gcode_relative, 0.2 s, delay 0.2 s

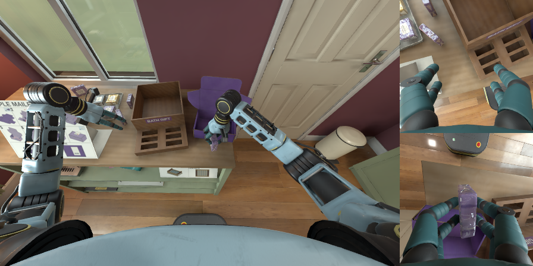R 463 -63 955, -2 14 -99, -13 98 14, 20, tips 19 -18 131, 19 18 131, -19 18 131, -19 -18 131. L 502 391 1034, 36 -11 -93, -28 -96 0, 96, tips 19 56 131, 19 -56 131, -19 -56 131, -19 56 131. Base. Head 0 54. Camera 127 1 1476, 58 0 -82, 0 -100 0

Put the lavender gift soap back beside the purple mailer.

T1 G91 G1 X7.6 Y23.0 Z-14.6 A0.0 B0.0 C0.0 S5.1
T2 G91 G1 X-0.3 Y0.0 Z0.0 A0.0 B0.0 C0.0 S96.2
